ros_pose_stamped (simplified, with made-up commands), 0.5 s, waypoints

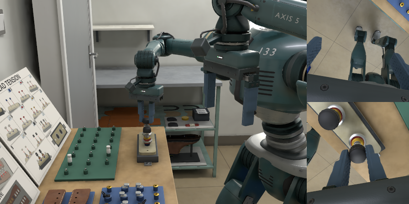R 302 -299 106, 0 0 -100, 66 -75 0, 25. L 359 211 301, 0 0 -100, 0 -100 0, 110. Base. Camera 772 729 518, -42 -86 -30, -90 44 -1
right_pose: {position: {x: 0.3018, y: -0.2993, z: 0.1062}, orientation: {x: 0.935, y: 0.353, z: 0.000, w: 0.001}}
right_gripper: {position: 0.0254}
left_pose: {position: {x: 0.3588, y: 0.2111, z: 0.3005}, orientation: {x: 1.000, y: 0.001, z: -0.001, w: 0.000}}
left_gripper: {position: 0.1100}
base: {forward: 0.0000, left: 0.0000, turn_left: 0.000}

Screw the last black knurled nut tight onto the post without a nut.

right_pose: {position: {x: 0.3015, y: -0.2989, z: 0.1004}, orientation: {x: 0.990, y: 0.142, z: 0.002, w: 0.000}}
right_gripper: {position: 0.0165}
base: {forward: -0.0001, left: -0.0002, turn_left: 0.000}
